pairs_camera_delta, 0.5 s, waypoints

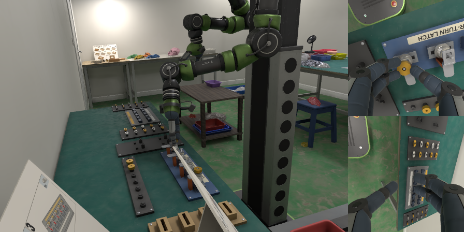R 64 -221 1293, -37 93 8, -81 -28 -52, 26, tips 0 -22 145, 12 21 147, -12 21 147. L 0 83 960, 8 94 34, -7 35 -94, 14, tips 0 15 144, 12 -17 146, -12 -16 146. Base. Camera 450, -6 -95 -31

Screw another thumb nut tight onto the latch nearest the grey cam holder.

R: position x=+0 y=-1 z=+0 rotation rx=-0.3 ry=+0.3 rz=+0.2 grip=-1 thumb thumb_x=+0 thumb_y=+1 thumb_z=+0 index index_x=+0 index_y=+0 index_z=+0 middle middle_x=+0 middle_y=+0 middle_z=+0 | L: position x=-2 y=-1 z=+2 rotation rx=+3.5 ry=+58.7 rz=+20.4 grip=-14 thumb thumb_x=+0 thumb_y=-18 thumb_z=-8 index index_x=+0 index_y=+14 index_z=-5 middle middle_x=+0 middle_y=+15 middle_z=-6 | base forward=+0 left=+0 turn_left=+0.0
